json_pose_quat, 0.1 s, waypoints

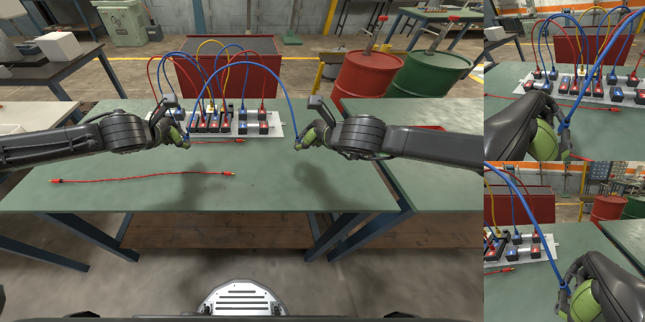R 502 -170 150, 26 48 -84, 88 -48 0, 3, tips 18 34 107, 19 58 108, 7 45 62, -10 43 56, -22 42 51. L 506 161 155, 26 -47 -84, -88 -47 -1, 3, tips 18 -34 107, 18 -58 108, 7 -46 62, -10 -43 55, -22 -43 50. Base. Head 0 49. Camera 98 -5 527, 66 0 -75, 0 -100 0
{"right": {"position": [0.502, -0.170, 0.150], "rotation": [0.145, -0.824, -0.491, -0.242], "gripper": 0.003, "thumb": [0.018, 0.034, 0.107], "index": [0.019, 0.058, 0.108], "middle": [0.007, 0.045, 0.062], "ring": [-0.010, 0.043, 0.056], "little": [-0.022, 0.042, 0.051]}, "left": {"position": [0.506, 0.161, 0.155], "rotation": [0.139, 0.823, -0.494, 0.244], "gripper": 0.003, "thumb": [0.018, -0.034, 0.107], "index": [0.018, -0.058, 0.108], "middle": [0.007, -0.046, 0.062], "ring": [-0.010, -0.043, 0.055], "little": [-0.022, -0.043, 0.050]}, "base": [0.000, 0.000, 0.000], "head": [0.001, 0.851]}

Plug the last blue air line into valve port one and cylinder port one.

{"right": {"rotation": [0.144, -0.824, -0.493, -0.239], "gripper": 0.000, "thumb": [0.020, 0.046, 0.100], "index": [0.020, 0.048, 0.102], "ring": [-0.011, 0.043, 0.056], "little": [-0.021, 0.041, 0.051]}, "left": {"position": [0.505, 0.162, 0.154], "rotation": [0.142, 0.822, -0.496, 0.243], "gripper": 0.000, "thumb": [0.018, -0.045, 0.101], "index": [0.020, -0.048, 0.102], "middle": [0.007, -0.045, 0.062], "little": [-0.022, -0.042, 0.051]}, "base": [0.014, 0.028, 0.001]}
